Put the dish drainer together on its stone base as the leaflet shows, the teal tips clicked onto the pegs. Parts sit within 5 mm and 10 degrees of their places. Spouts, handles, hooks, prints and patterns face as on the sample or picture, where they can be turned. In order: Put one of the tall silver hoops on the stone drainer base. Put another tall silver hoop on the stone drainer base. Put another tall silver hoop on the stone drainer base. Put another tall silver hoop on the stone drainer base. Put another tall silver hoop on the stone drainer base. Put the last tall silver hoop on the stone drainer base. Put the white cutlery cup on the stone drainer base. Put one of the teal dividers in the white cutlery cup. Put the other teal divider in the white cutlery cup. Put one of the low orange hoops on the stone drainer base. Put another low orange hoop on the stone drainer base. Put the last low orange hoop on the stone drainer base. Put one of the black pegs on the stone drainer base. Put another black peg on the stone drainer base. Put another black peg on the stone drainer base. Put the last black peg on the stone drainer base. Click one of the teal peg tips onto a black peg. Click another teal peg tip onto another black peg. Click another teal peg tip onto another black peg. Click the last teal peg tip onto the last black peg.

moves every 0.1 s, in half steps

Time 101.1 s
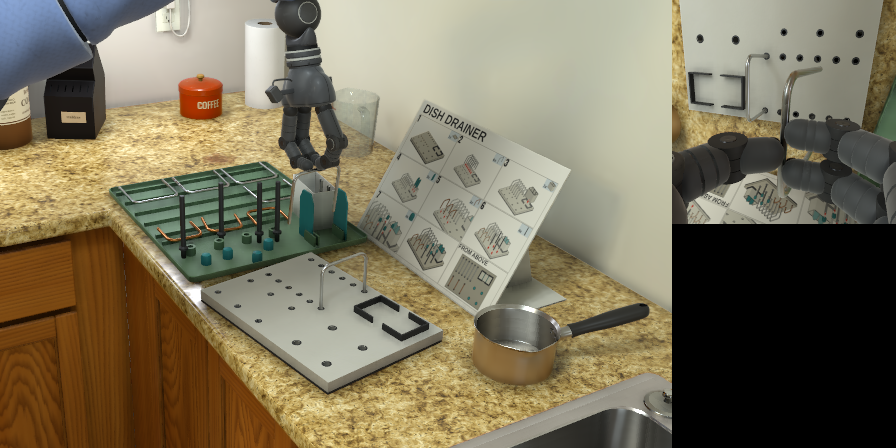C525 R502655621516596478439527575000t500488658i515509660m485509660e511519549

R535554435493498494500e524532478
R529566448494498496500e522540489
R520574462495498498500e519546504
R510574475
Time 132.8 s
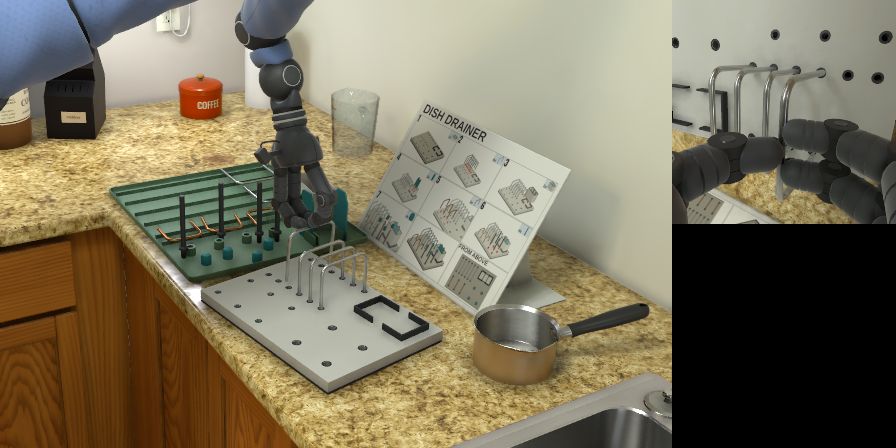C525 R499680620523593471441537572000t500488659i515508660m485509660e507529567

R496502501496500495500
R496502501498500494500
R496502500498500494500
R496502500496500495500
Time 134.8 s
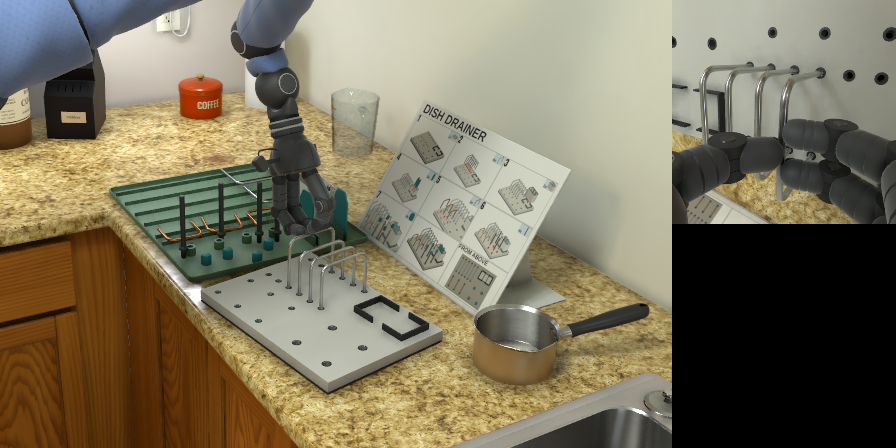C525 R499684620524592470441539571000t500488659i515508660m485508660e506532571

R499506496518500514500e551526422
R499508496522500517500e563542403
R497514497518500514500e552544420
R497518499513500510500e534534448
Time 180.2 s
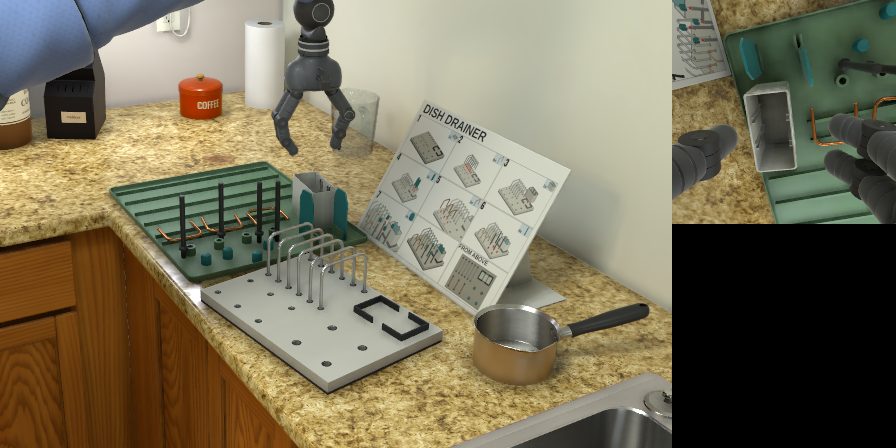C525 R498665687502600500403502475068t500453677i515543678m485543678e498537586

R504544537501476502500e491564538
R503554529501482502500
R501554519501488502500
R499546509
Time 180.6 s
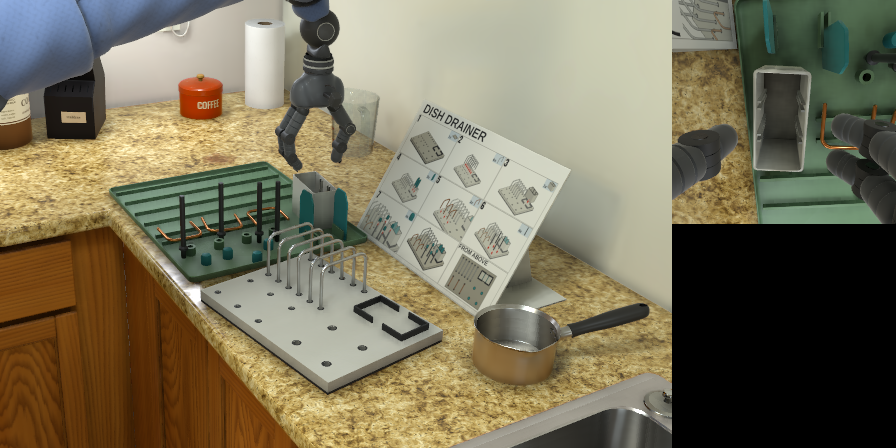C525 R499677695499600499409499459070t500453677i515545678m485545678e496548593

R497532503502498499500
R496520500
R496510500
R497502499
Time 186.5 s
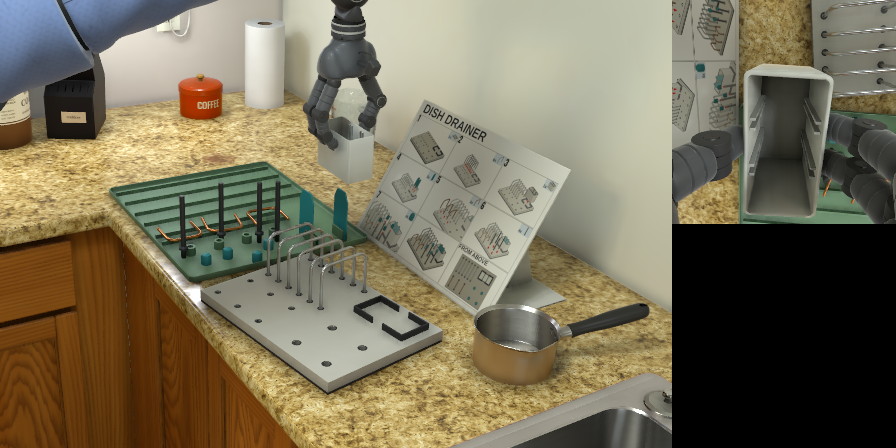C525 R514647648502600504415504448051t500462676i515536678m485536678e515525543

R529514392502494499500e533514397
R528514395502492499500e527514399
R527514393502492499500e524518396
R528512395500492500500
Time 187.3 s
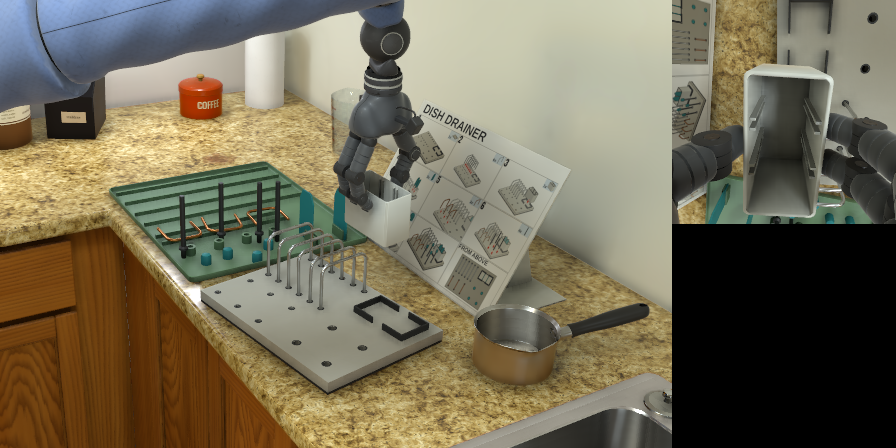C525 R527656603502600508421507440051t500462676i515536678m485536678e525535495

R522546414e512570410
R519562426500496500500e510580427
R515568445500496500500e508572443
R510574460e506560461
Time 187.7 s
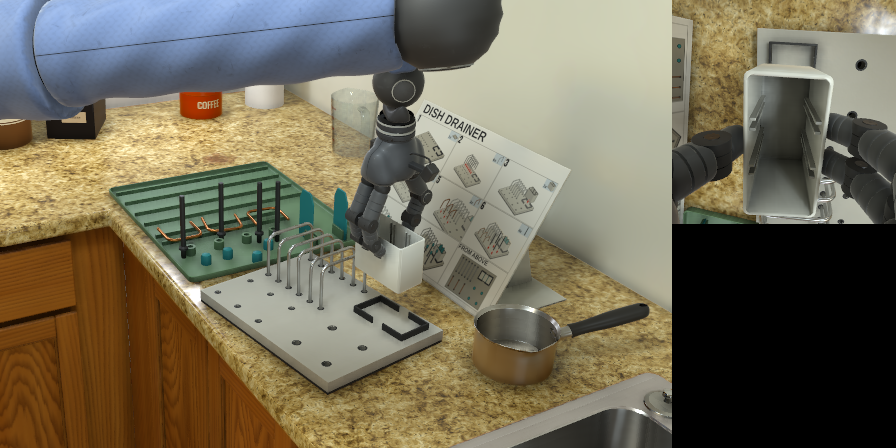C525 R531669588502600509423507437051t500462676i515536678m485536678e527550479

R503566475499498498500e507556478
R501556485e506550489
R499540492e504532494
R497522499e503516497
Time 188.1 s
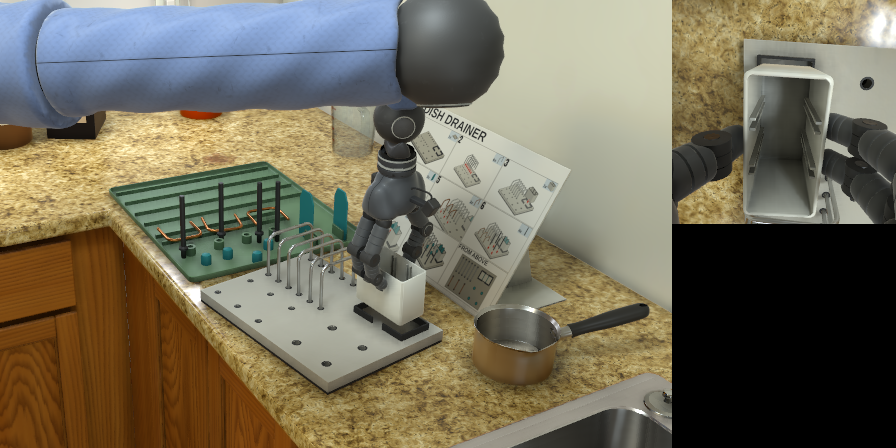C525 R532681585503600508423507436051t500462676i515536678m485536678e528559476

R496508500e501506497
hold
hold
hold
hold
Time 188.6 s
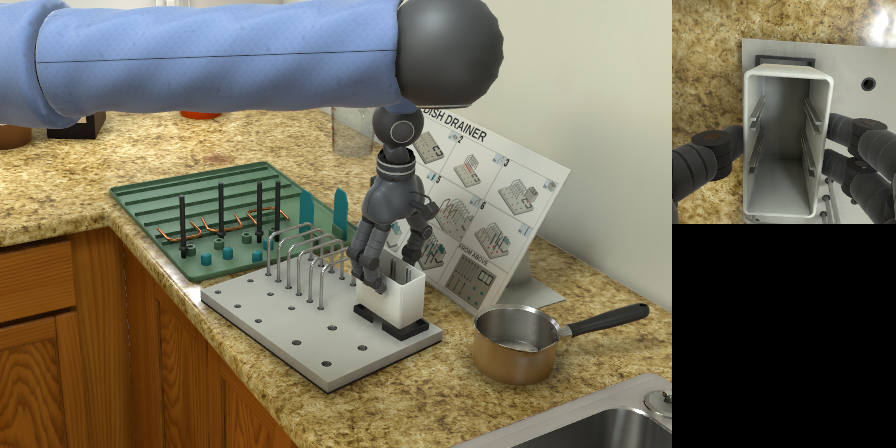C525 R532682586503600509423508436051t500462676i515536678m485536678e528559476

R503500501502500499500
R505504502e501516497
R503504501e502524495
R497504499e502524499
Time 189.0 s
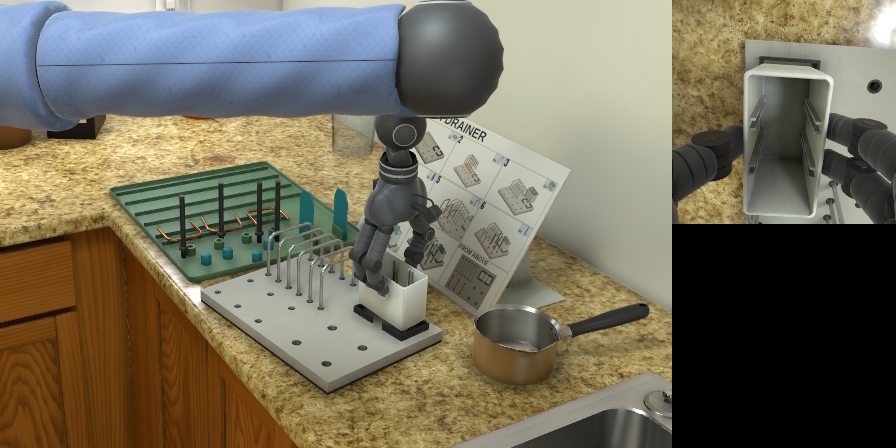C525 R533683586503600509423508436051t500462676i515536678m485536678e529561476

R497502497
R498500494
R498498494497500499500
R497498497496500501500
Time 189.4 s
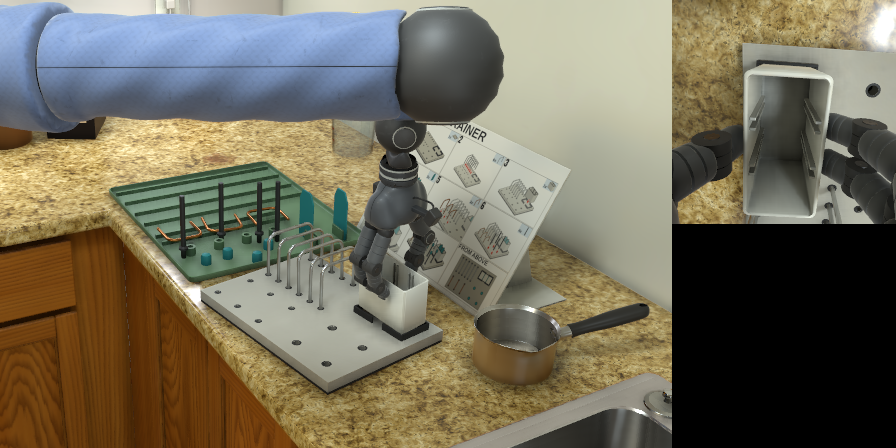C525 R533684585503600508423508436051t500462676i515536678m485536678e529563476

R499500503493500503500
R502504506489500504500
R499508509489500504500
R499508509491500504500
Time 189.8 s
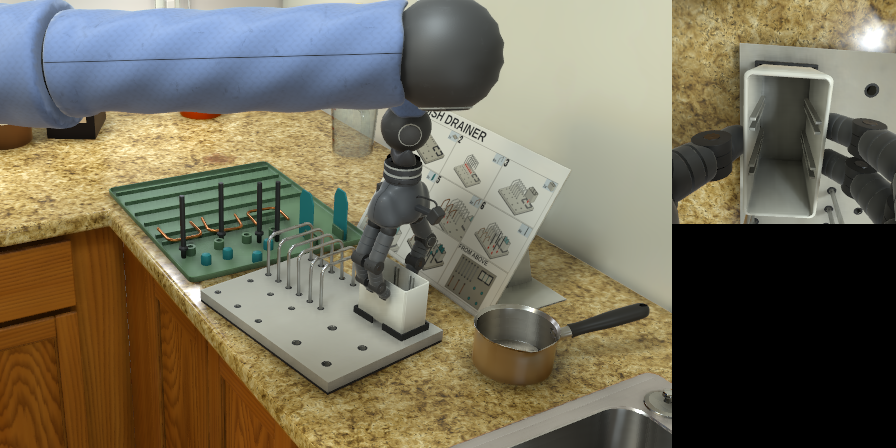C525 R534686586500600502423501436051t500462676i515536678m485536678e530562483

R498508505
R497508503
hold
R498498501
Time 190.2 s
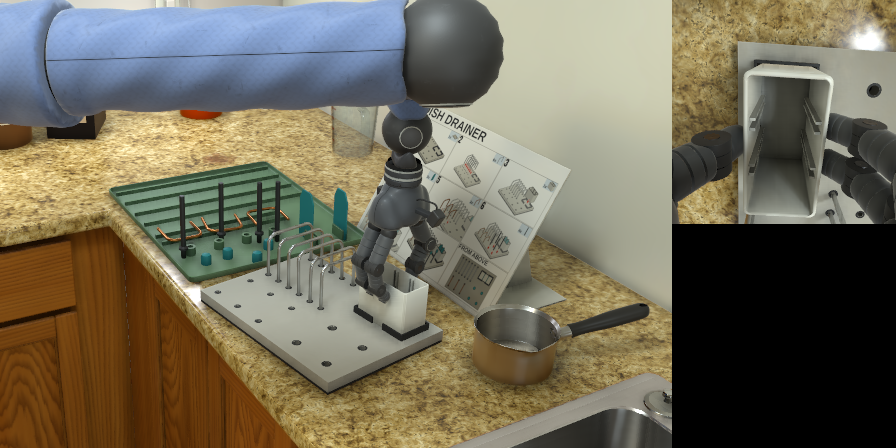C525 R534687587499600500423500436051t500462676i515536678m485536678e530562486

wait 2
Rt500508499i500494499m500494499
Rt500503500i500498500m500498500
Rt500499500i500501500m500501500
Rt500498500i500502500m500502500
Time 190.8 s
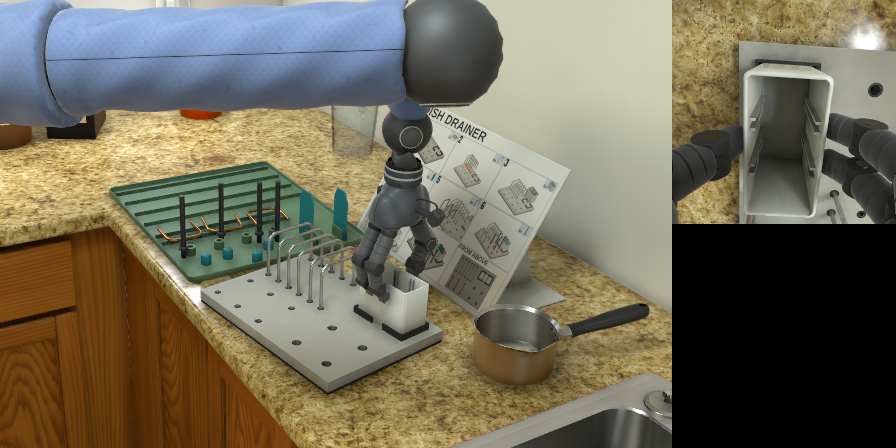C525 R534687587499600500423500436054t500461677i515537678m485537678e530562486

Rt500497500i500503500m500503500
Rt500496500i500504500m500504500
Rt500495500i500505500m500505500
hold
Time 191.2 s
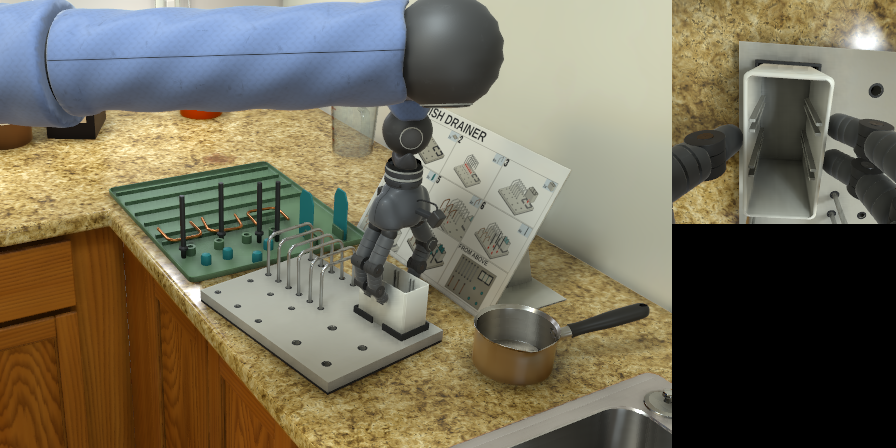C525 R534688587499600500423500436062t500457677i515541678m485541678e530562486

Rt500498500
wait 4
R496494500
R496492500
R497486499
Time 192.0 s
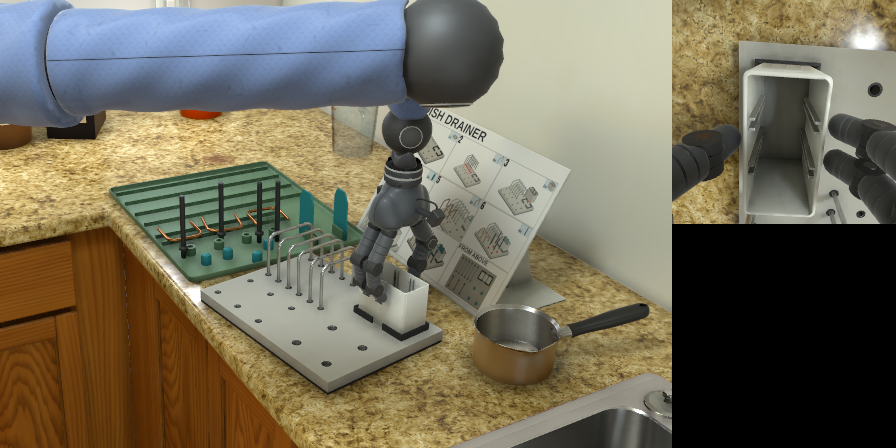C525 R534687587499600500423500436065t500455677i515543678m485543678e530562486

R497478499
R496462501
R495448508t500504500i500496500m500496500
R492434518t500512500i500488500m500488500
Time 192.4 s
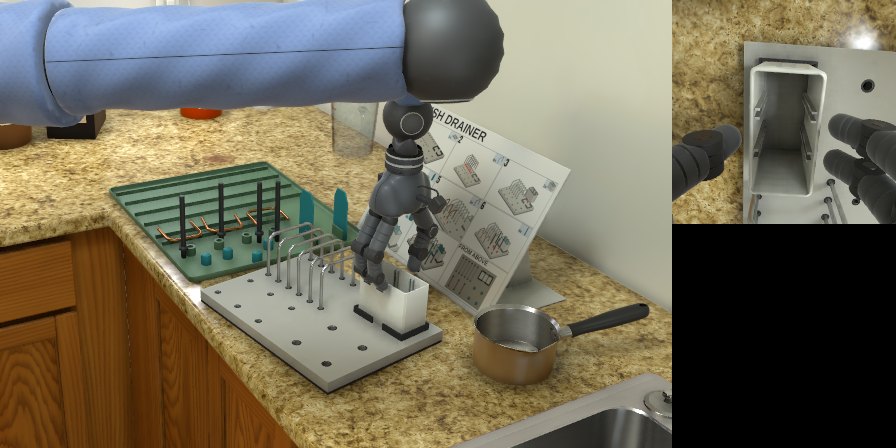C525 R534682587499600501423500436065t500455677i515543678m485543678e530560485

R488426530498502501500t500512500i500488500m500488500e499468524
R486430546498504501500t500512500i500488500m500488500e498462546
R480438566498504501500t500512500i500488500m500488500e499462565
R477456578498504501500t500512500i500488500m500488500e496452583
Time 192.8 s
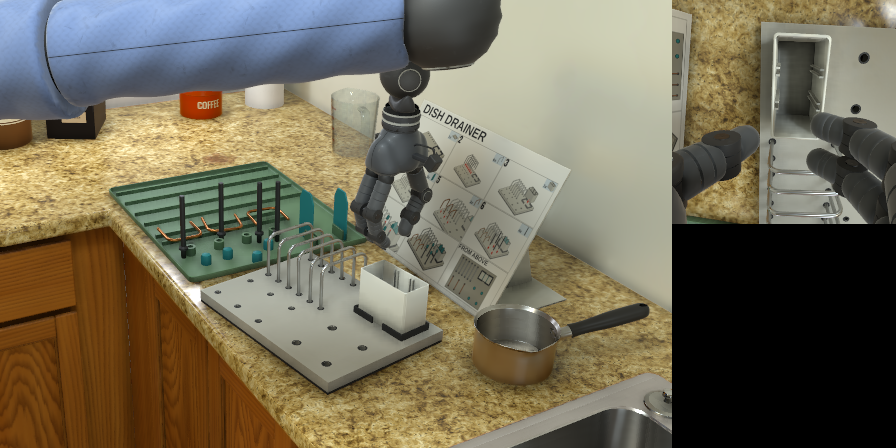C525 R532667597499600500422499438033t500472677i515527678m485527678e530552493

R475470589498504501500t500503499i500498499m500498499e493454597
R473486596498506501500t500506498i500495499m500495499e493474604
R472496599499506503500t500501500i500499500m500499500e492492606
R473502601499506503500t500505499i500496499m500496499e490500607
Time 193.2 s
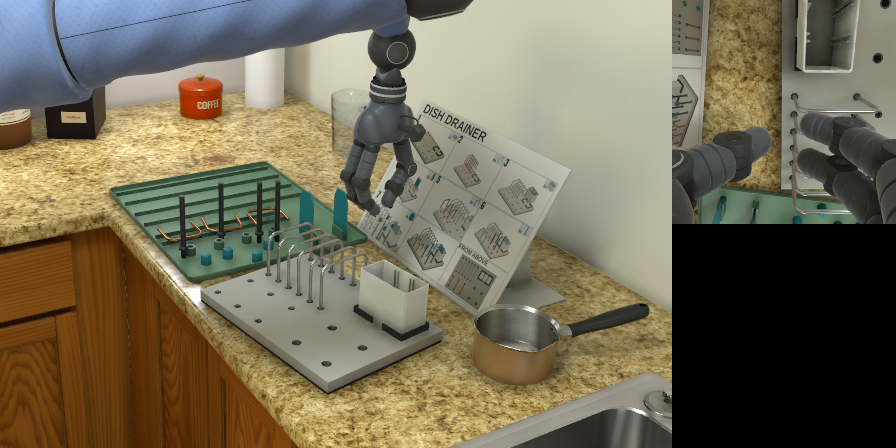C525 R527663615498600499420497440020t500479676i515521677m485521677e528545515

R473506601500506500500t500507498i500495499m500495499e487508606
R471504603500506500500t500500501i500498501m500498501e483506605
R471506601501506502500t500499501i500500501m500500501e478508605
R471504603501506502500t500497502
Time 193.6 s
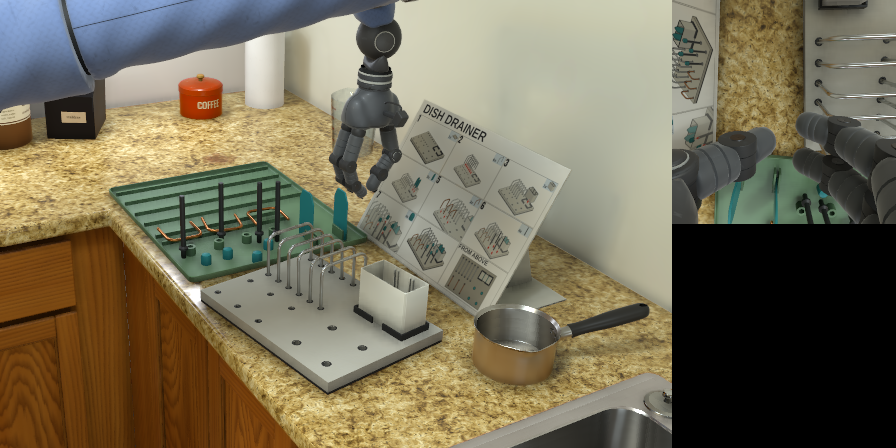C525 R522665639496600497417495444014t500482676i515518678m485518678e524545538

R471504601500506500500
R473504601500506500500
R473508596500506500500
R476512587500506500500
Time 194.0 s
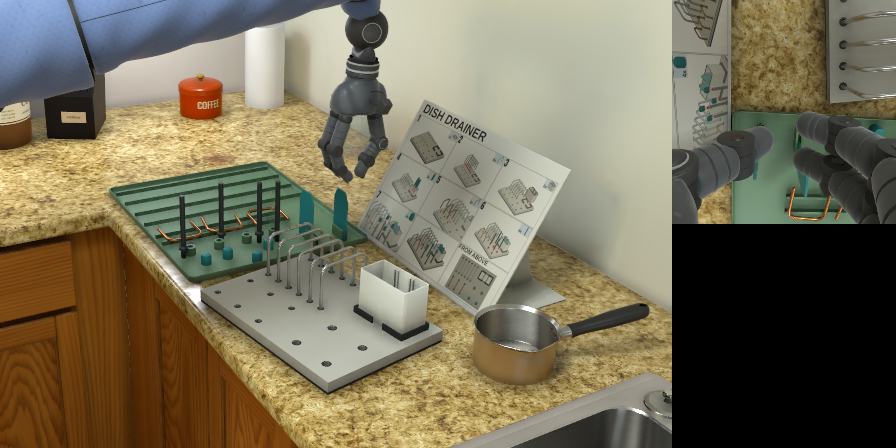C525 R516667661495600496415493448016t500480677i515519678m485519678e517548560

R478518577
R482524558502504499500
R486528542e478526549
R492530524502502499500e485524534
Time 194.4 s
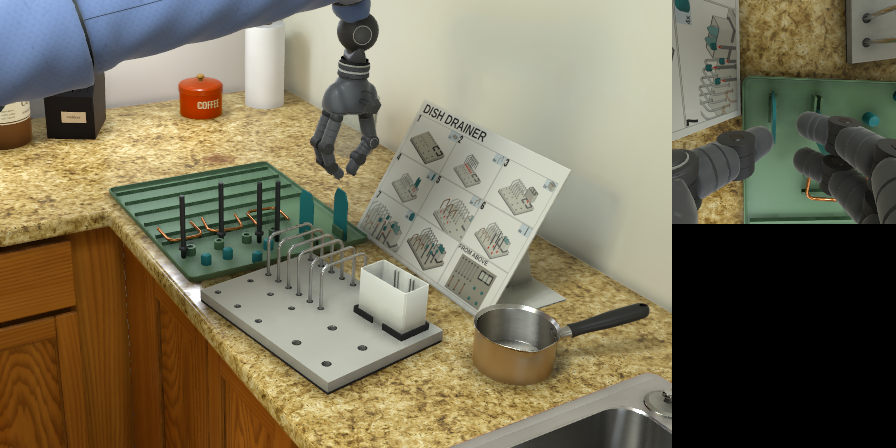C525 R513673674494600496413493451016t500480677i515519678m485519678e511552573

R494526513
R495520504
R496512500
R496504500
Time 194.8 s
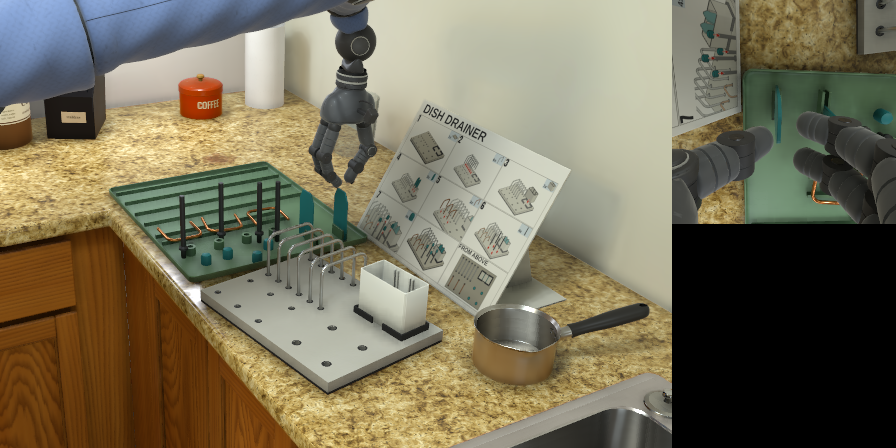C525 R513678676494600496413493451016t500480677i515519678m485519678e510555575

hold
hold
hold
R499508498500498500500
R500520500500496500500
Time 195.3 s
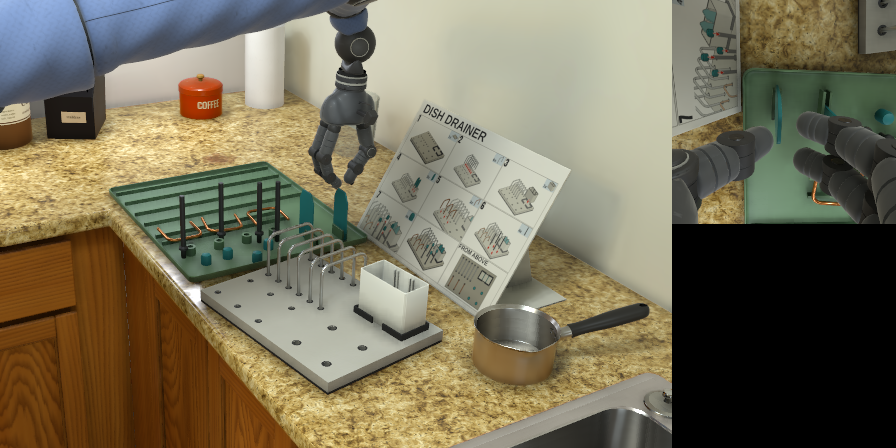C525 R513678676494600497413493451016t500480677i515519678m485519678e510556576

R500528500
R498530501
R497526499
R496518500
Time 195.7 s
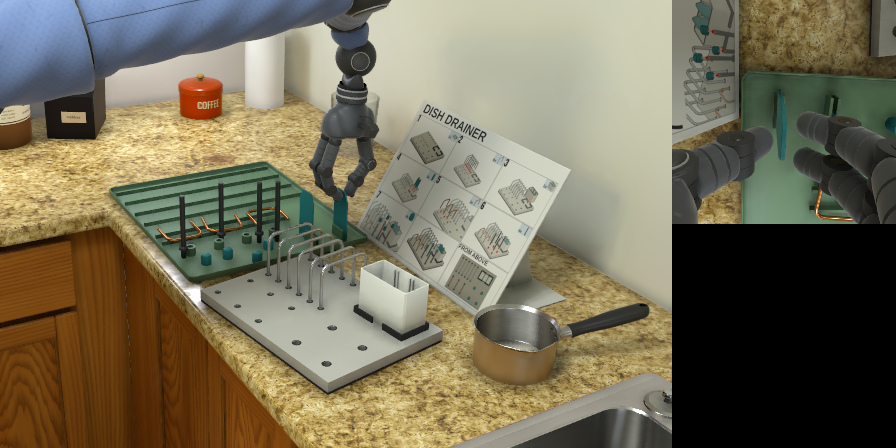C525 R513685676494600496414493449016t500480677i515519678m485519678e510560577

R497506499
R497500499
hold
Rt500505500i500496500m500496500
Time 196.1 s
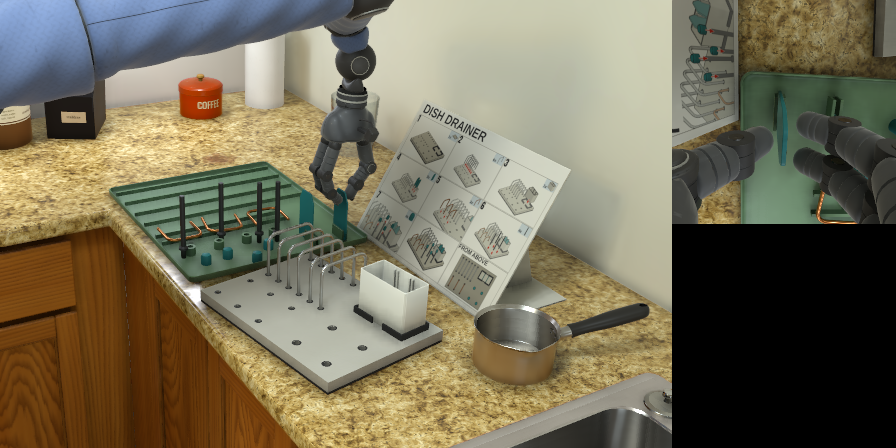C525 R513687676494600497414493449016t500480677i515519678m485518678e510560577

Rt500506500i500495500m500495500
Rt500506500
Rt500506500i500495500m500495500
Rt500506500i500495500m500495500
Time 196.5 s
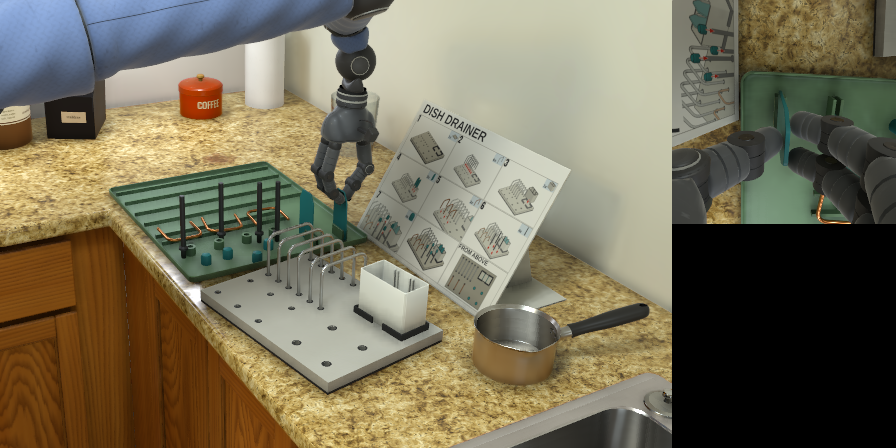C525 R513687676494600497414493449002t500488677i515513678m485513678e510561577

Ri500495500m500495500
Rt500502499i500499500m500499500
Rt500505497i500497498m500497498
Rt500508496i500495497m500495497
Rt500509496i500494497m500494497
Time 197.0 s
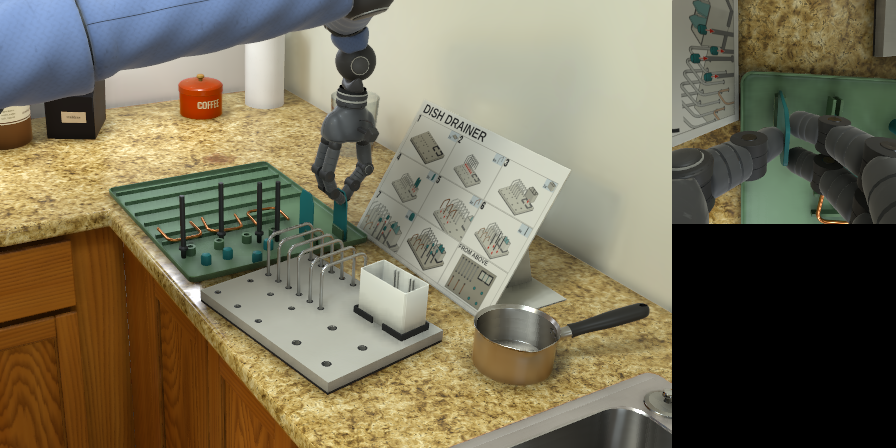C525 R513687676494600497414493449000t500490677i515512678m485512678e510561577

hold
hold
R496488500
R497478499
R499464496500502500500
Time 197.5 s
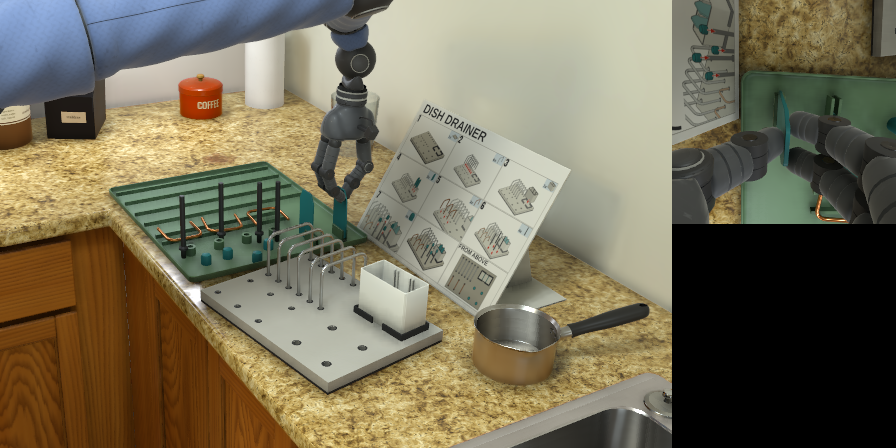C525 R513685676494600497414493449000t500490677i515512678m485511678e510560576

R499456492500504500500
R499448481500508500500
R503446469500512500500e513474472
R510450453500518500500e519474456
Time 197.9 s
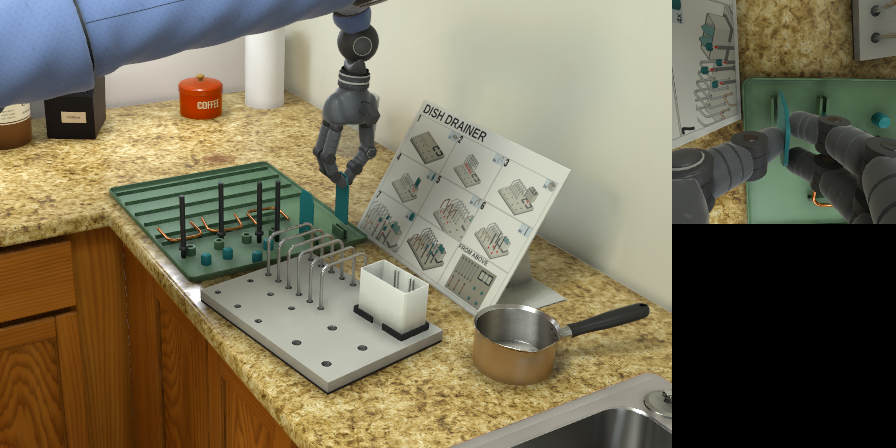C525 R514675673494600497411494454000t500490677i515512678m485511678e513554571

R512458442498524501500
R516468430498530501500e530488433
R517470423500534500500e528474427
R519474416500536500500e527476421
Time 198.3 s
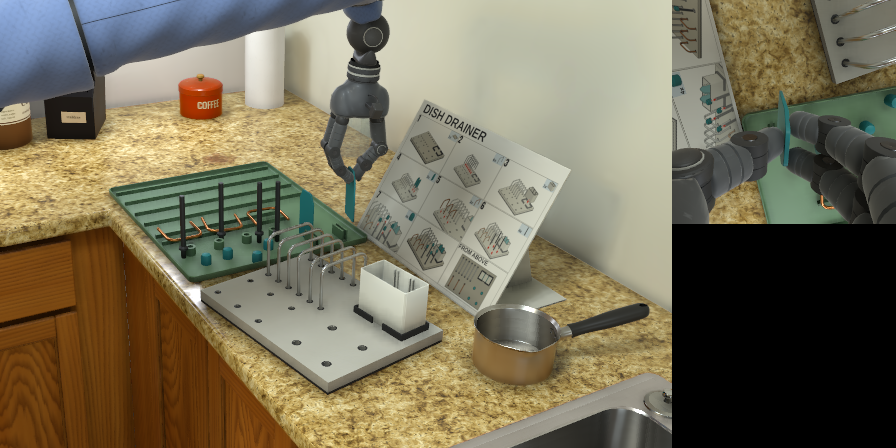C525 R518668659494600499404494474000t500490677i515512678m485511678e519548555

R519474416498536501500e528490416
R519476416498536501500e528502416
R519476416498538501500e525504415
R519474416498538501500e522502412
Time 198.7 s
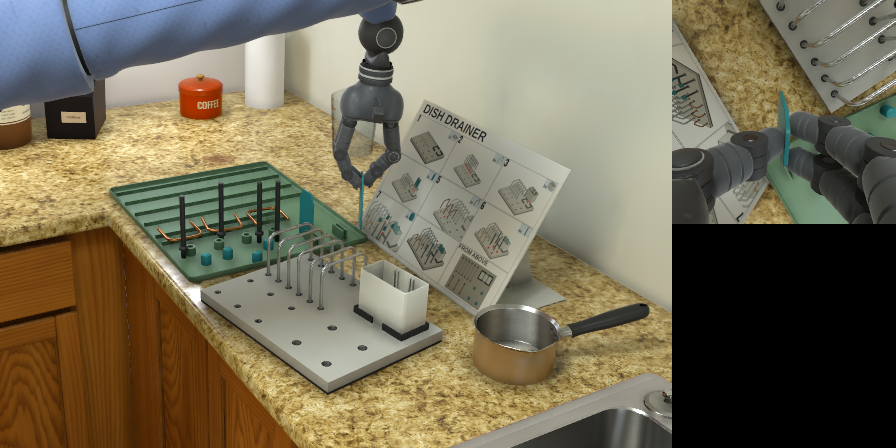C525 R522663641494600500400494501000t500490677i515512678m485511678e525546536

R517474416498536501500
R517474416500536500500e512492416
R519474416500536500500e506480416
R519472416498536501500e504486417
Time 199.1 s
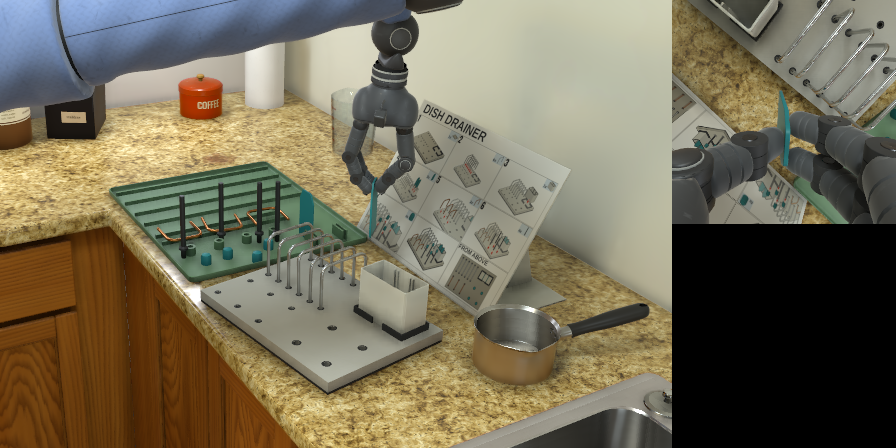C525 R527659623494600502404494528000t500490677i515512678m485511678e527543516

R517474416498536501500e505504414
R519476417498536501500e505512412
R519476416498536501500e503516413
R519476417500536500500e498512413
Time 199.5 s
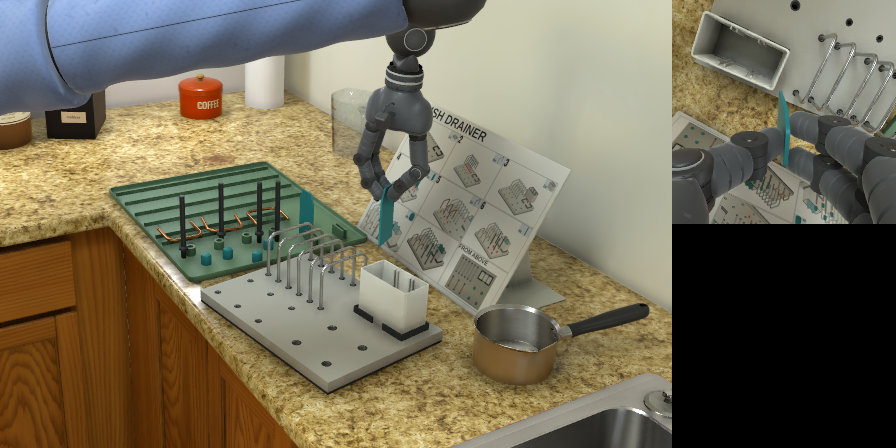C525 R531654607494600503413493549000t500490677i515512678m485511678e528545496

R516478421500534500500e496516418
R515484428498532501500e496520429
R512494437498528501500e497522441
R509506451497522499500
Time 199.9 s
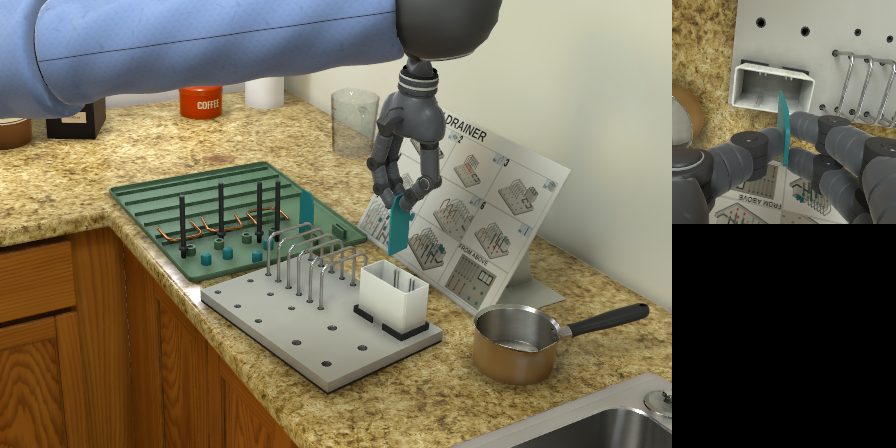C525 R535651589495600505430493571000t500490677i515512678m485511678e527548480

R507516463497516499500
R502522478498510501500
R499524487
R498520494
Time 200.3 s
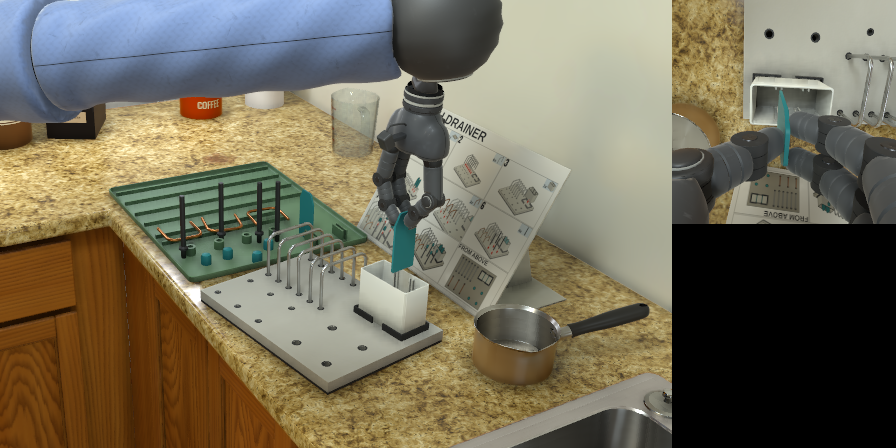C525 R537656584495600504436494577000t500490677i515512678m485511678e527552475

R497512499
R496504500
hold
hold
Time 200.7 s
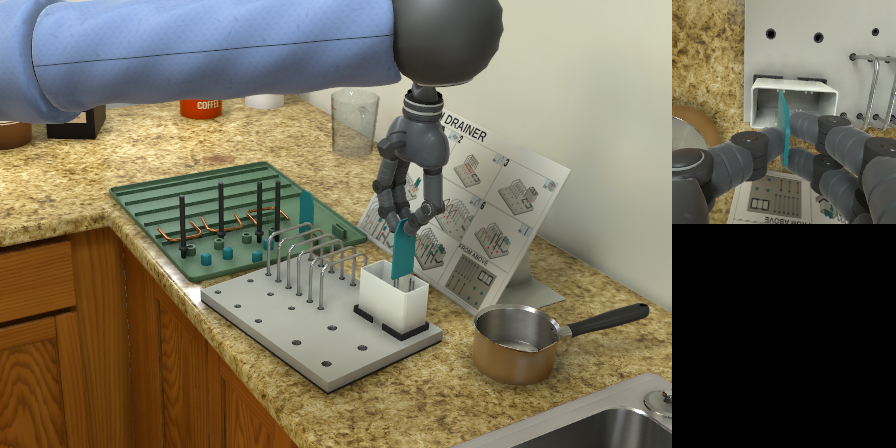C525 R537658584495600504436494576000t500490677i515512678m485511678e527553475

hold
R498500501502502499500
R498504501504502499500
R497506499
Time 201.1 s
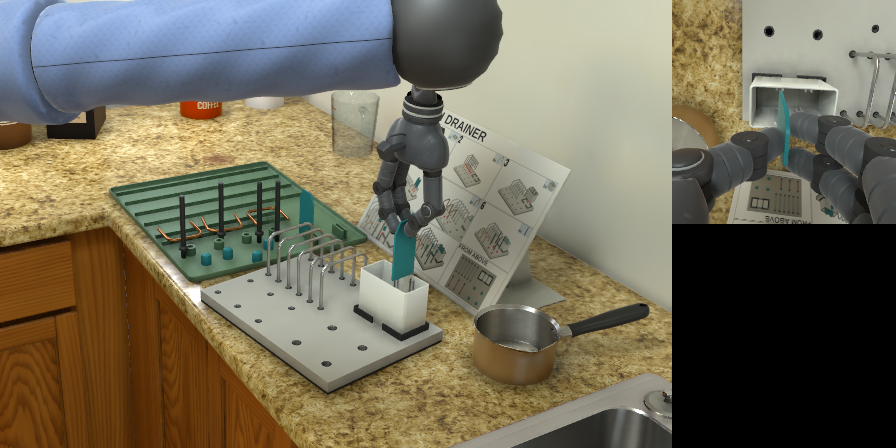C525 R537659584496600506436493577000t500490677i515512678m485511678e527553474

R497504499
R496504500
R496504500
hold
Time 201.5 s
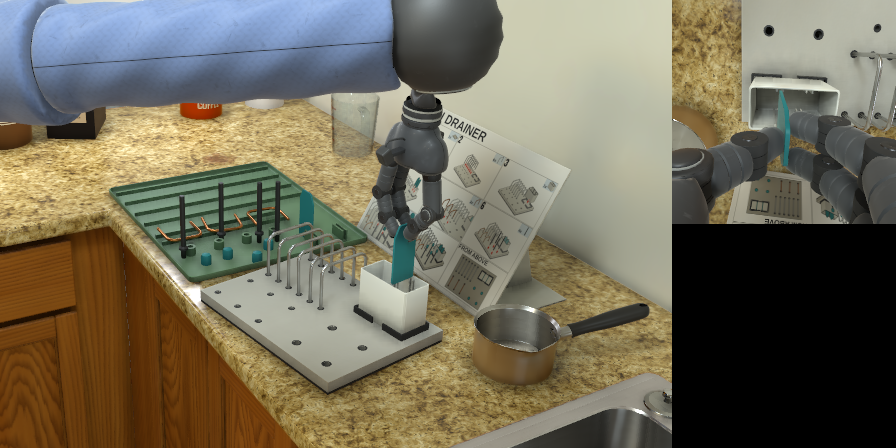C525 R537661584496600506436493577000t500490677i515512678m485511678e527554474

hold
hold
R497500499
R498504501
R498508501
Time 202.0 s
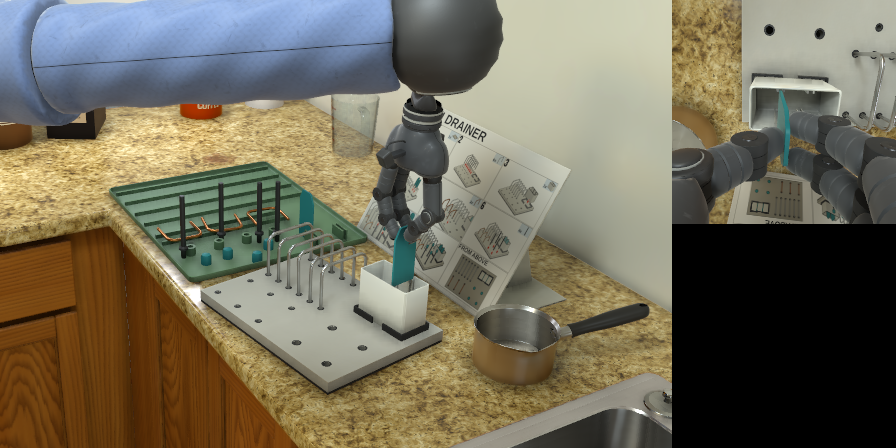C525 R537662584496600506436493577000t500490677i515512678m485511678e527554474

R496510500
hold
hold
hold
R496510500
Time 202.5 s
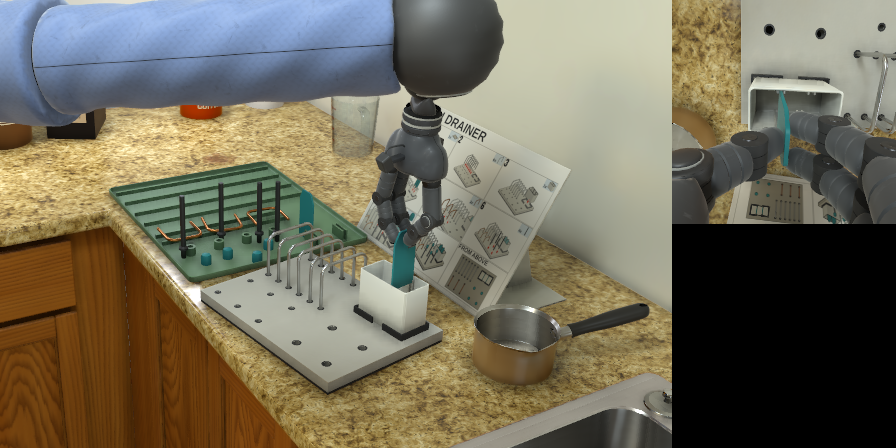C525 R537663584496600506436493577000t500490677i515512678m485511678e527555474

R496524500e501506504
R497536499e503512507
R498540501e503512503
R496544500
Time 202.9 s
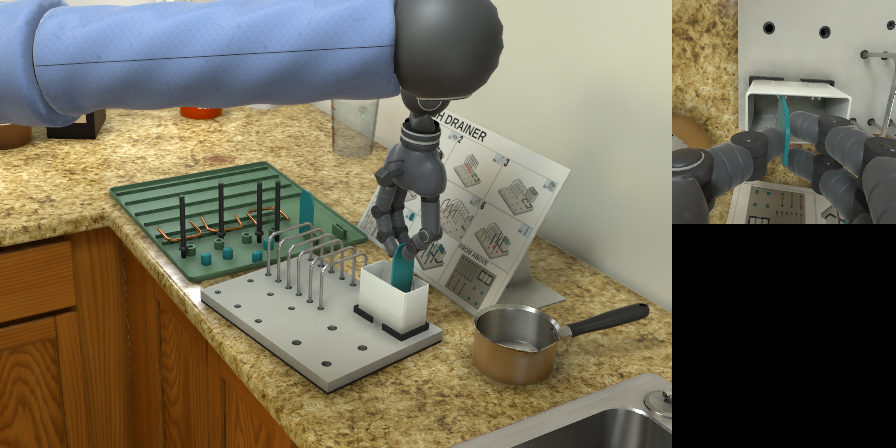C525 R537671584496600506436493577000t500490677i515512678m485511678e528556475

R496544500
R496536500
R496526500
R497518499
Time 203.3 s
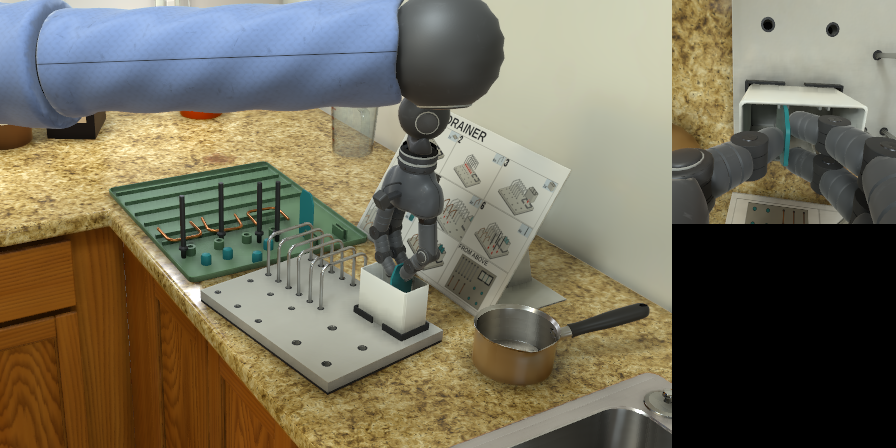C525 R537679584496600506436493577000t500490677i515512678m485511678e528559477

R497512499
R497506499
hold
hold
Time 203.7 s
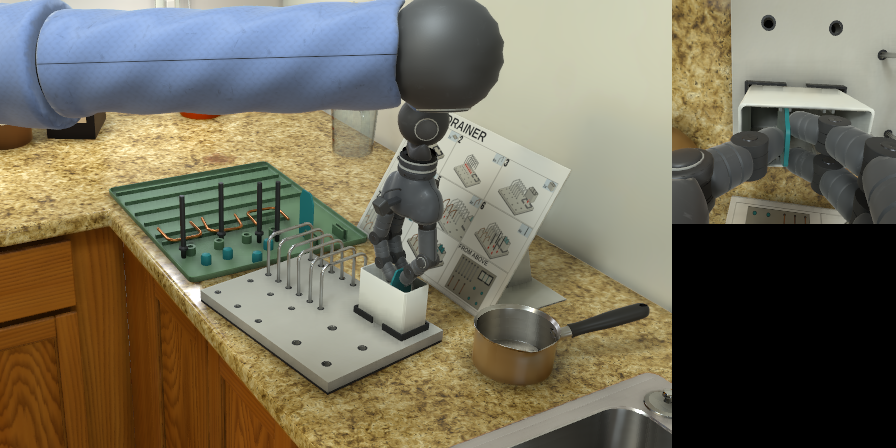C525 R537681584496600506436493577000t500490676i515511678m485511678e529560477

R497496499
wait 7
Rt500505498i500496499m500496499
R496498500t500501500i500499500m500499500
R496500500t500499500i500501500m500501500
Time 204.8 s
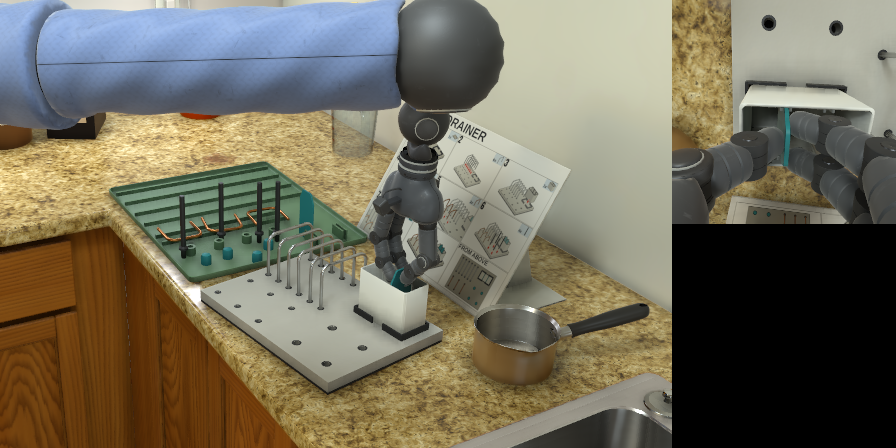C525 R537681584496600506436493577000t500490677i515512678m485512678e529560477

Rt500498500i500502500m500502500
Rt500497500i500503500m500503500
hold
Rt500496500
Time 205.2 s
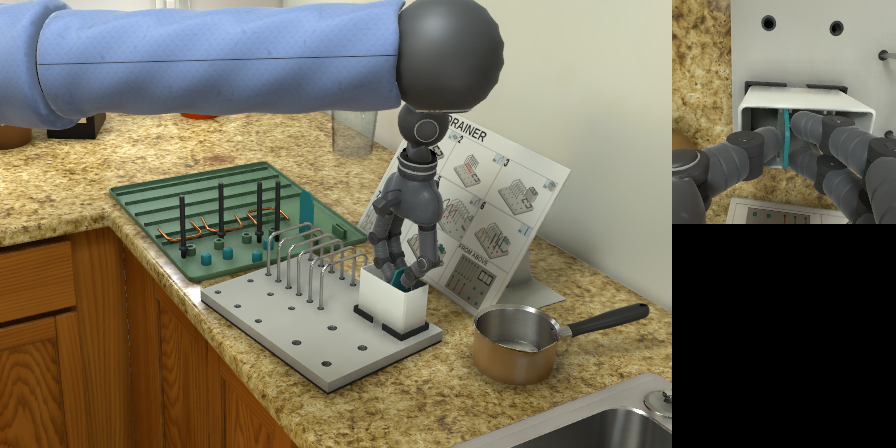C525 R537681583496600506436493577006t500487677i515515678m485515678e529560477

Ri500499500m500500499
Ri500499500m500499500
Ri500499500m500500501
R496494501i500501500m500500501
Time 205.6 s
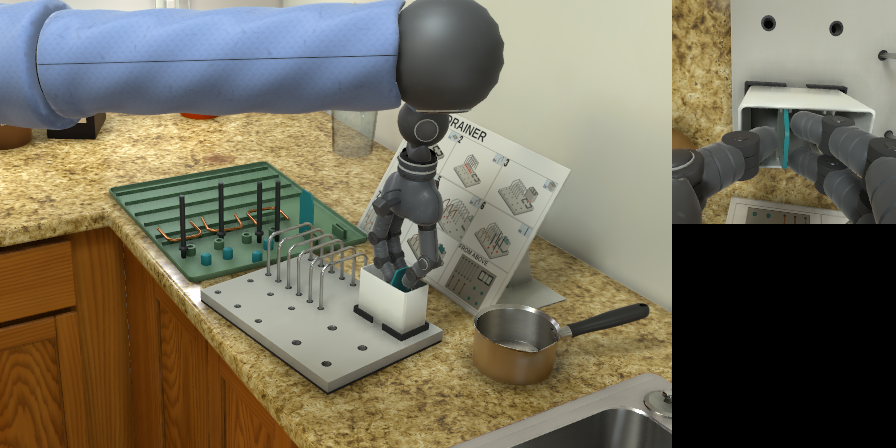C525 R537681584496600506436493577008t500484677i515514678m485515678e529560477

Ri500501500
R497492499
R497486499
R496478501
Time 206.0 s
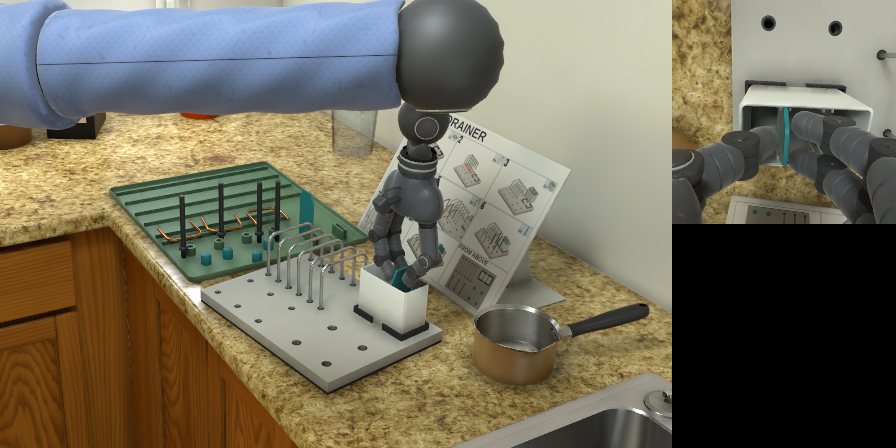C525 R537680584496600506436493577009t500484677i515515678m485515679e529560476

R493468505500498500500
R491462510500494500500t500497500i500503500m500503500
R487458522501490502500
R481462535501484502500
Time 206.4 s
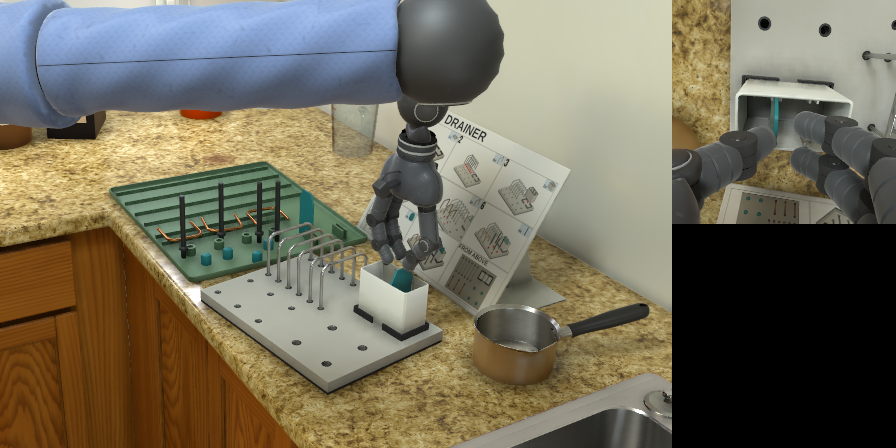C525 R536673586495600506433492574013t500481677i515517678m485517679e528558477

R474472549500476500500e504476550
R470482561500470500500
R465488571501466502500
R462492575501464502500
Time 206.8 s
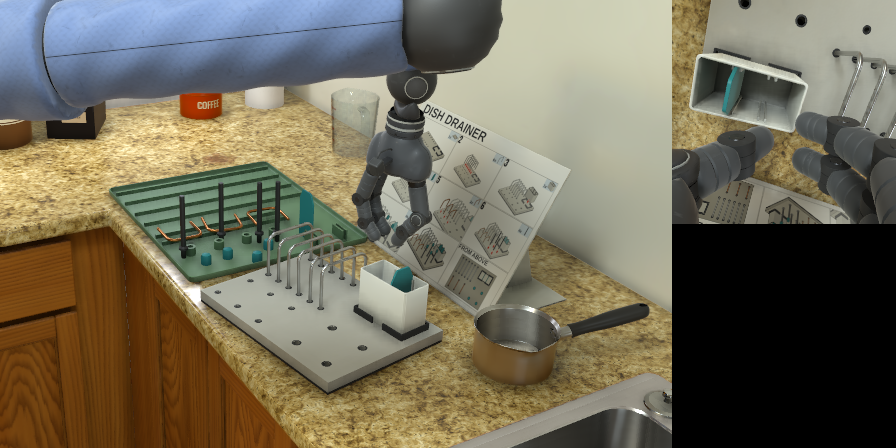C525 R530669599493600505420491559015t500481677i515518678m485518679e529553490

R461496575503462501500
R461494577503462503500e499482580
R463494576503464503500
R461494577503462501500
